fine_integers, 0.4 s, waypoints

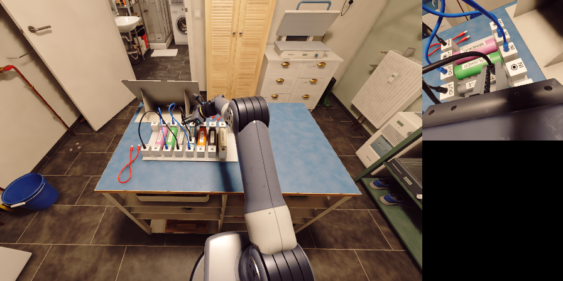R 672 308 125, 9 82 -57, 99 -10 2, 13. Base. Camera 22 156 692, 67 1 -74, 2 -100 0
67205,30763,12469,-17331,-15803,-9260,1256,0,0,0

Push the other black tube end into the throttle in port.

67395,30945,12056,-17335,-15764,-9344,0,-1,19,1
